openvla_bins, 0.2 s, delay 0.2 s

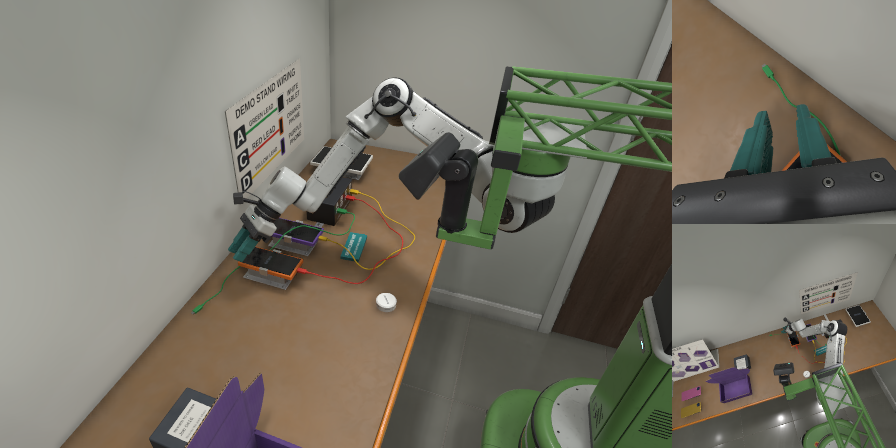R -261 75 1223, -60 79 16, -50 -52 69, 28. Base. Camera 1740, -1 -79 -61

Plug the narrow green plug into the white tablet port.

110 149 124 127 116 120 76 128 128 128
